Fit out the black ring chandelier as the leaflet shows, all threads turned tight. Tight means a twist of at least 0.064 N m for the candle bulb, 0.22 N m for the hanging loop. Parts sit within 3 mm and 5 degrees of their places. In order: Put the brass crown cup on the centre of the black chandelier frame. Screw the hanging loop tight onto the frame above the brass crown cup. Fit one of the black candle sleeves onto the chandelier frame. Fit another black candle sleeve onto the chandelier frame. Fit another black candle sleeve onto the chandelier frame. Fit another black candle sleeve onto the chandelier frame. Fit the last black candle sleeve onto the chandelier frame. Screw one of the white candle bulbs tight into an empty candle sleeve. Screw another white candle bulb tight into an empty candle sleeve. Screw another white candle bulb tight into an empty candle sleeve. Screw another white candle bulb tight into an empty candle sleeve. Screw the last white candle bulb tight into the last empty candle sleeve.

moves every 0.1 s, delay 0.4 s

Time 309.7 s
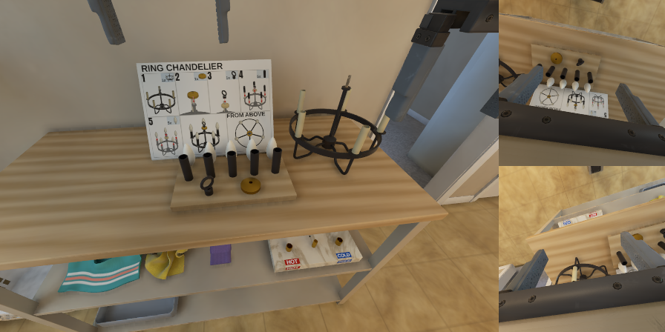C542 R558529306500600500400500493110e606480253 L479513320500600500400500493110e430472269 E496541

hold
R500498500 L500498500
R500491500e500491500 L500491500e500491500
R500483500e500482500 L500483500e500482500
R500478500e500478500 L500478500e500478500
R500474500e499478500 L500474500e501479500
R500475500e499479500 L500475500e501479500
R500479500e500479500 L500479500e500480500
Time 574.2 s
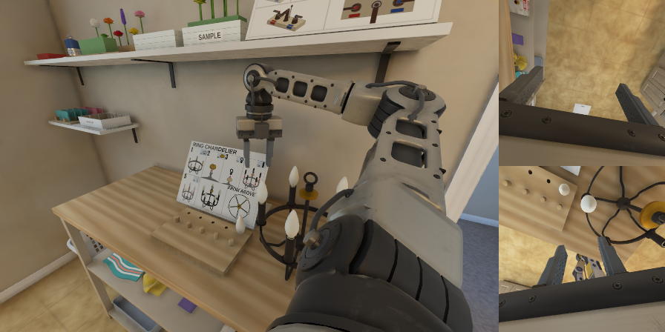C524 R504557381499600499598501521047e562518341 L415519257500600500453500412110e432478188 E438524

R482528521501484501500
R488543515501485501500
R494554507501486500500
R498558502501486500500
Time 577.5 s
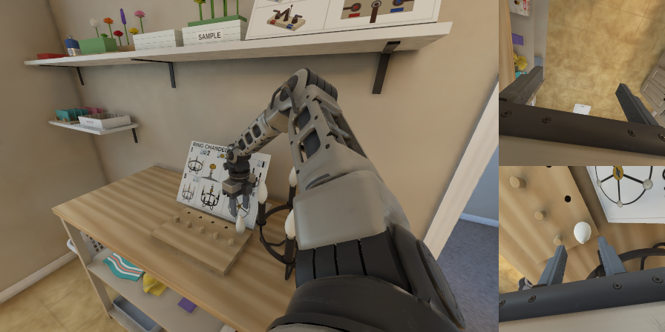C524 R493611396500600500568500573047e526512350 L415519257500600500453500412110e432478189 E438524

R500520500
R500513500
R500506500
hold
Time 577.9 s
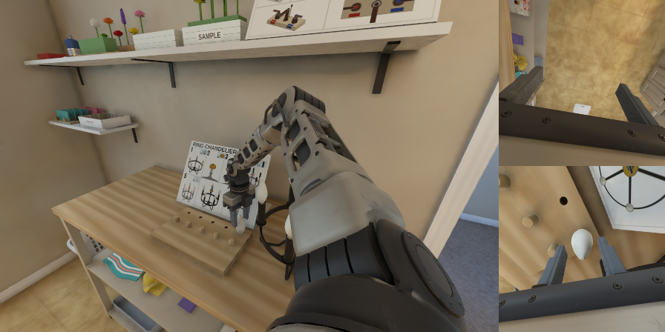C524 R493622396500600500568500573047e523520352 L415519257500600500453500412110e432478188 E438524

hold
R500500500500500500484
hold
hold
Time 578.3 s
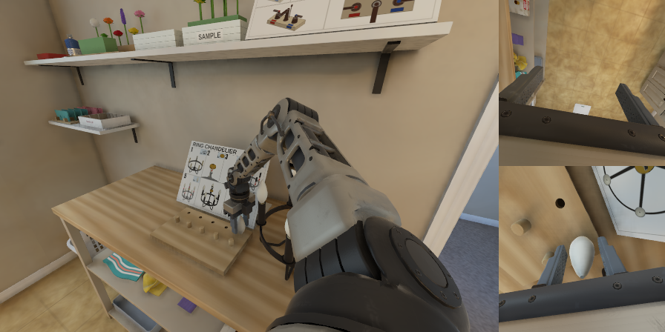C524 R493627396500600500568500573047e522523353 L415519257500600500453500412110e432478188 E438524

hold
hold
R500500500500500500497
hold
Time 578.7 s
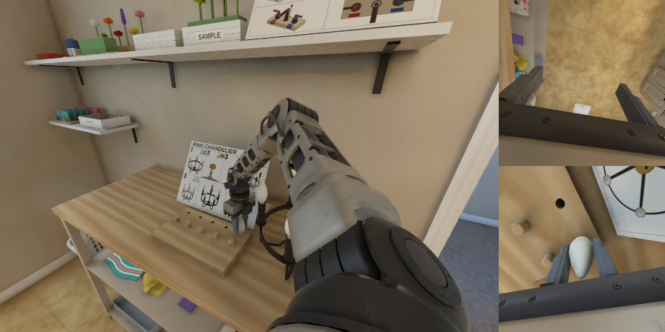C524 R493627396500600500568500573033e523523353 L415519257500600500453500412110e432478189 E438524

hold
R500488500
R500475500
R500461500
R500450500e508468489
R500443500
R500441499
R500441499499499499500
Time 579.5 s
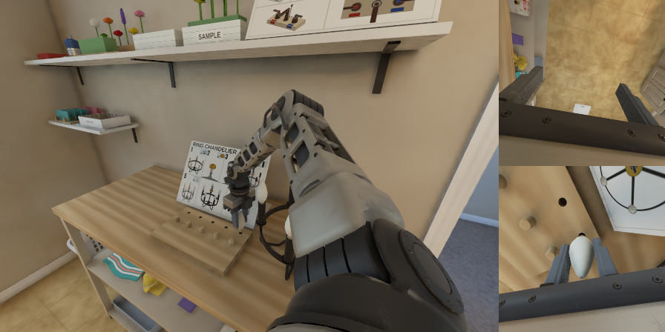C524 R493617396500600500568500573033e526516351 L415519257500600500453500412110e432478188 E438524

R501442497499497499500
R504447490500490500500
R508455481500482500500
R511470472499473500500
